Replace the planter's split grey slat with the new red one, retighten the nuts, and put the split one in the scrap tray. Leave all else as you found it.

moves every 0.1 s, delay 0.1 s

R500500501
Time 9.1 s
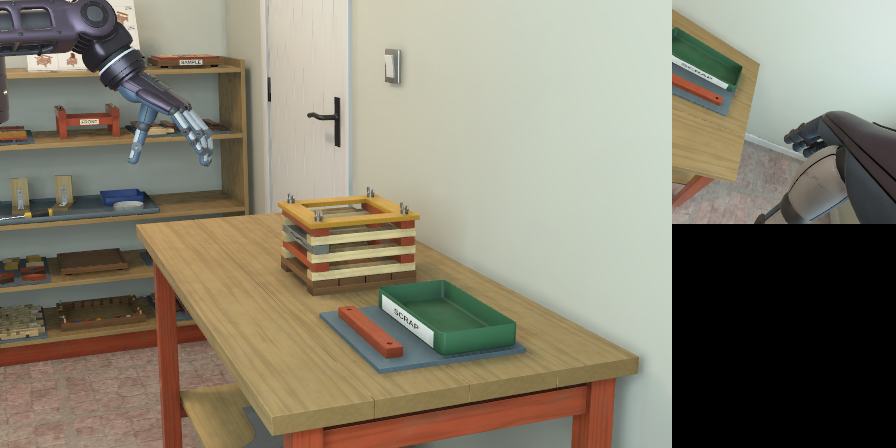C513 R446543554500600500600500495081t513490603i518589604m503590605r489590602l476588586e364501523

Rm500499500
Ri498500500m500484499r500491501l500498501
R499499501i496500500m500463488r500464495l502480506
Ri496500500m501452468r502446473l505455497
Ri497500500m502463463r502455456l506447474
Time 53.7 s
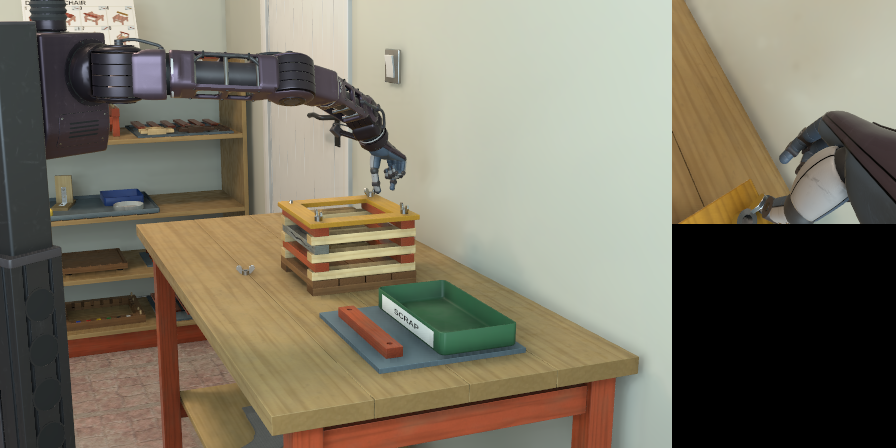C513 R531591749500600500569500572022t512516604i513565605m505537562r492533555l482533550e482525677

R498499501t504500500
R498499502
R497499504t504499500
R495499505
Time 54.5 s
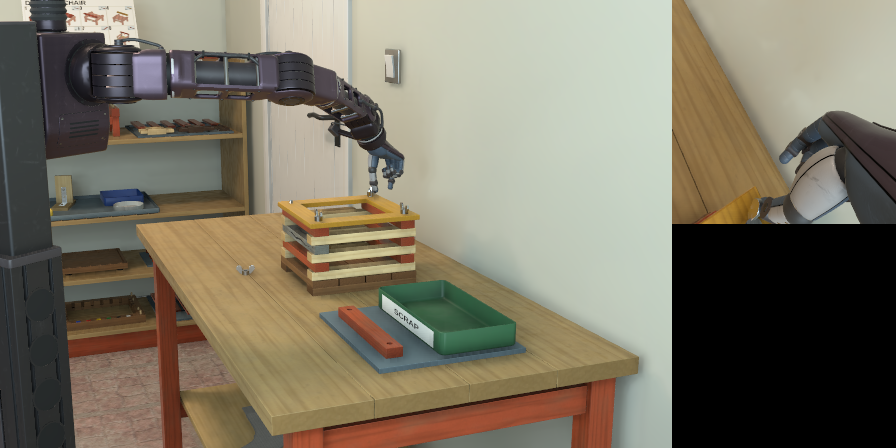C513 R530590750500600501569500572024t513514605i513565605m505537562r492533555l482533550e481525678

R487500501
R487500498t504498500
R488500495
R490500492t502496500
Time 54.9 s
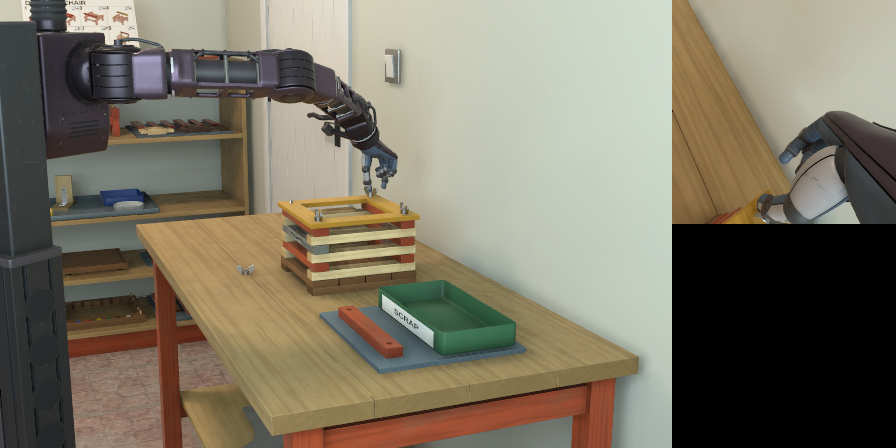C513 R526590752500600501569499572021t514517604i513565605m505537562r492533555l482533550e482524677

R493499490t500495500e503494491
R495499489t499495500
R498499488t498495500
R500499489t497495500
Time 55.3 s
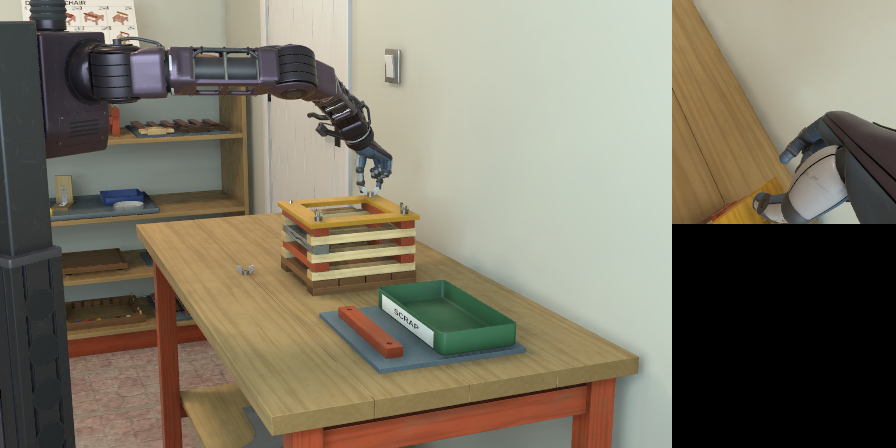C513 R523590749500600501569500572023t517515604i513565605m505537562r492533555l482533550e483522673

R502499490t496496500
R504499491t495497500
R506499492t495498500
R508499494t495499500
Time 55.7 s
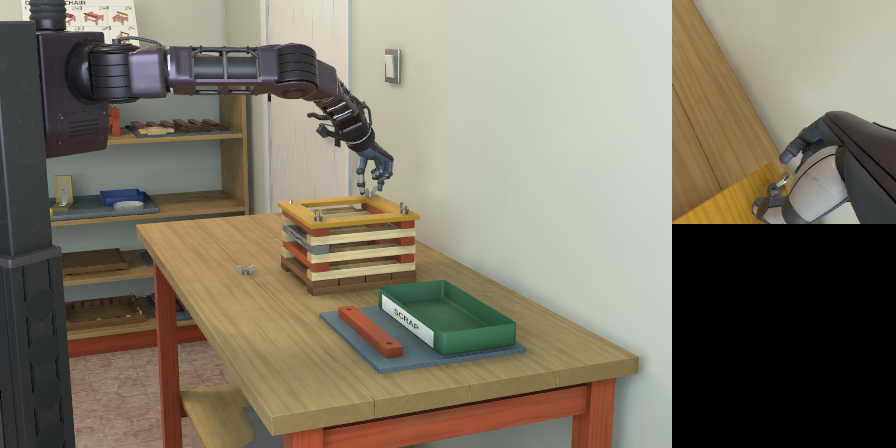C513 R524590745500600500569500572026t516512604i513565605m505537562r492533555l482533550e483521670

R509499496t495499500
R509499499t494500500
R509499501t495502500
R508499504t495503500
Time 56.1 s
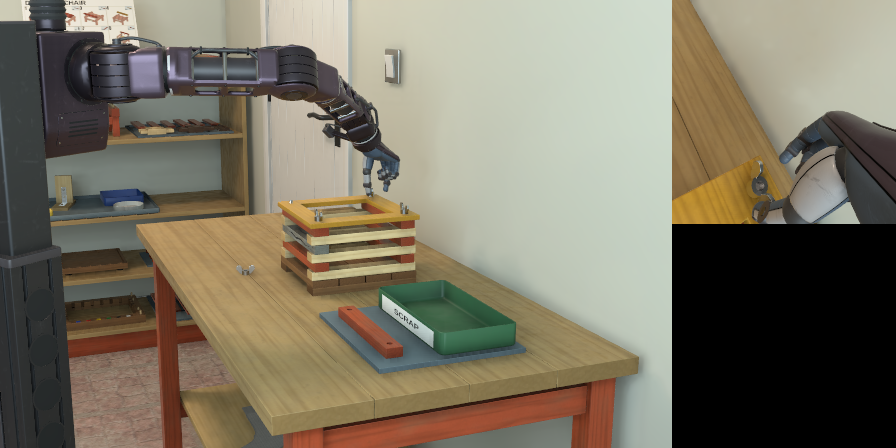C513 R528590743500600500569500572028t513510605i513565605m505537562r492533555l482533550e483522670

R507499506t497505500
R505499509t498506499
R503499509
R501499511t500507499
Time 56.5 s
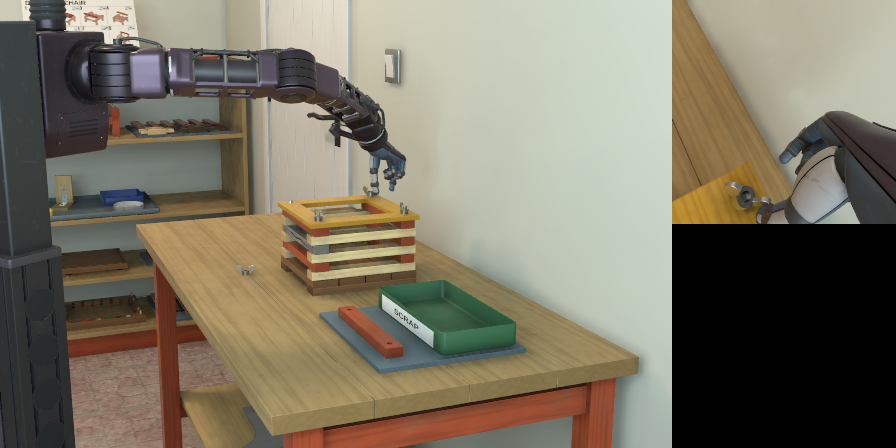C513 R531590745500600500569500572028t510510605i513565605m505537562r492533555l482533550e483524673

R499499511t502506500
R496499511t503506500
R494499510t504506500
R492499508t505506500
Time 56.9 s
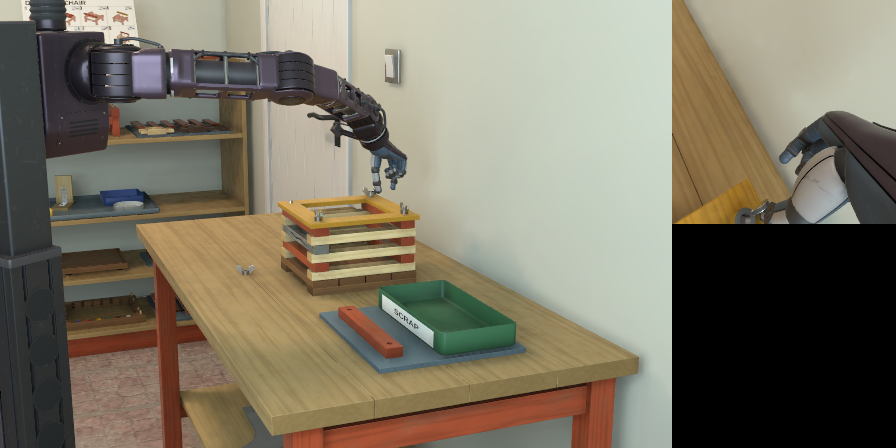C513 R531590749500600500569500572025t508513604i513565605m505537562r492533555l482533550e482525677

R490499506
R487499504t506503500
R487499502t506501500
R487499500t506499500e501491496
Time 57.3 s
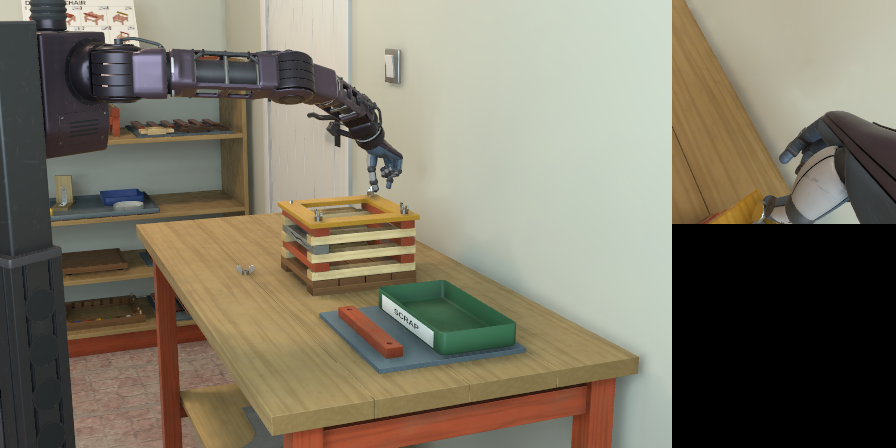C513 R529590751500600501569500572020t510518604i513565605m505537562r492533555l482533550e481525678

R487499497t506497501e502491494
R488500494t504495501
R490500492t503494501
R493499490t501493501
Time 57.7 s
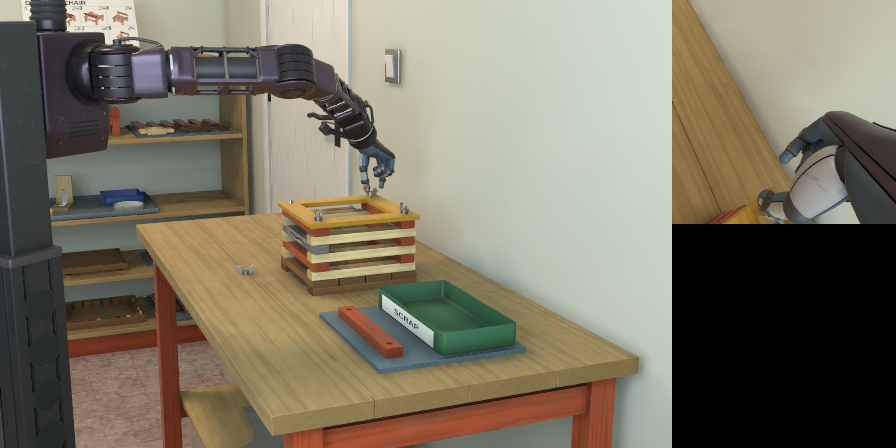C513 R525590751500600501569500572019t515520604i513565605m505537562r492533555l482533550e482522676

R496499489t499493500
R498499488t498493500
R500499489t496494500
R503499490t495495500
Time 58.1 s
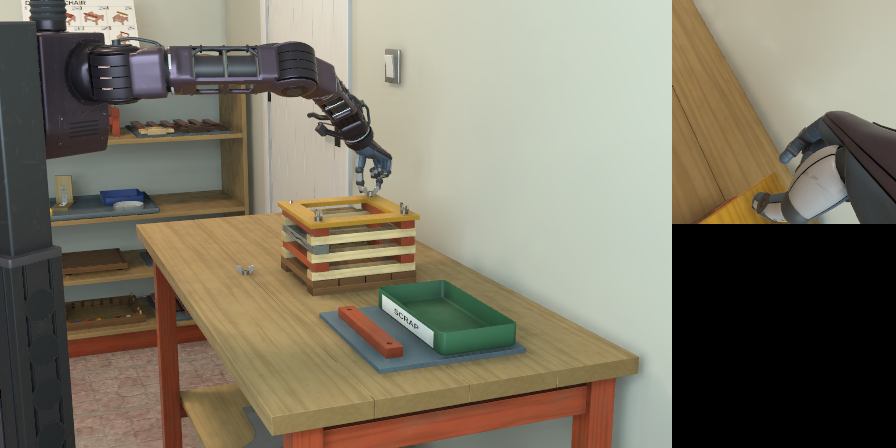C513 R523590747500600500569500572023t517515604i513565605m505537562r492533555l482533550e483521672

R505499491
R507499493t495498500
R508499494t495499500
R509499496t494500500
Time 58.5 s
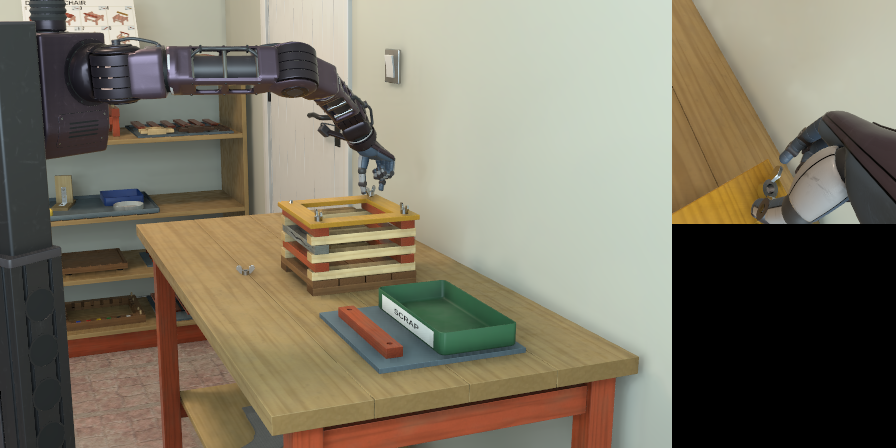C513 R525590744500600500569500572027t515511605i513565605m505537562r492533555l482533550e483521670

R509499499
R509499502t495502499
R508499505t496504499
R506499507t497505499
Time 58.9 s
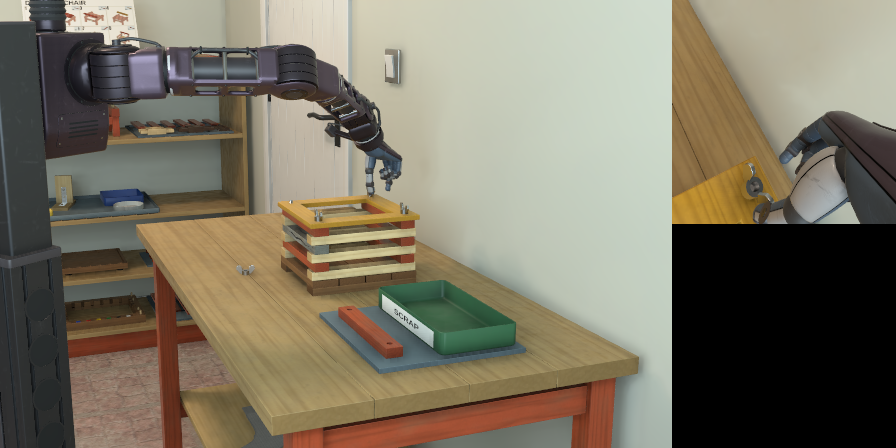C513 R529590743500600500569500572029t512509605i513565605m505537562r492533555l482533550e483522671

R504499509t498506500
R503499509t499506500
R501499511t501507500
R498499511t502507500
